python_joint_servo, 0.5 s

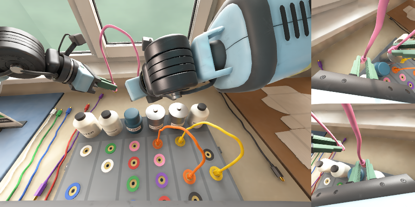R joints 151 18 -101 119 -113 63 81, 495 51 206, 59 35 -72, 51 -86 0, 16. L joints 143 60 -97 123 -91 52 20, 528 162 202, 47 -49 -73, -73 -68 -1, 16. Torso joints 301. Base. Head 0 48. Camera 225 0 440, 67 0 -74, 0 -100 0
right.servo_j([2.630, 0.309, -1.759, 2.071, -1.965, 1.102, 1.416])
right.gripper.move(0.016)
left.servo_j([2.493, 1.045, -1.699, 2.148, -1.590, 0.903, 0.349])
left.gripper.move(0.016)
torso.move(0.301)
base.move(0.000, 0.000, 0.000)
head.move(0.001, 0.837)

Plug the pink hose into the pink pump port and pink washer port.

right.servo_j([2.630, 0.306, -1.759, 2.068, -1.963, 1.102, 1.414])
right.gripper.move(0.000)
left.servo_j([2.492, 1.048, -1.698, 2.147, -1.587, 0.903, 0.344])
left.gripper.move(0.000)
base.move(-0.066, 0.035, -0.107)
head.move(0.002, 0.835)
